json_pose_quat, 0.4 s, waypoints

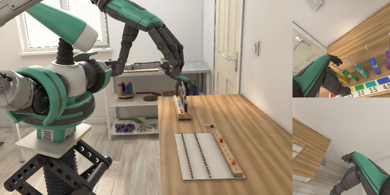R 482 -387 435, 0 0 -100, 100 0 0, 96, tips 15 -12 123, 21 106 124, 4 106 125, -13 107 122, -28 104 102. L 443 702 80, 7 2 -100, -92 -38 -8, 79, tips 15 1 124, 23 -93 126, 6 -94 125, -10 -40 66, -21 -39 60. Base. Camera 603 -880 522, -24 93 -28, 97 24 -5
{"right": {"position": [0.482, -0.387, 0.435], "rotation": [0.000, 0.707, 0.708, 0.000], "gripper": 0.096, "thumb": [0.015, -0.012, 0.123], "index": [0.021, 0.106, 0.124], "middle": [0.004, 0.106, 0.125], "ring": [-0.013, 0.107, 0.122], "little": [-0.028, 0.104, 0.102]}, "left": {"position": [0.443, 0.702, 0.080], "rotation": [0.029, -0.829, 0.558, -0.025], "gripper": 0.079, "thumb": [0.015, 0.001, 0.124], "index": [0.023, -0.093, 0.126], "middle": [0.006, -0.094, 0.125], "ring": [-0.010, -0.040, 0.066], "little": [-0.021, -0.039, 0.060]}, "base": [0.000, 0.000, 0.000]}

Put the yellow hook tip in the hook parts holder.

{"right": {"position": [0.482, -0.387, 0.434]}, "left": {"position": [0.450, 0.701, 0.079], "rotation": [0.071, -0.797, 0.597, -0.064], "thumb": [0.015, 0.000, 0.124], "middle": [0.007, -0.094, 0.125]}}
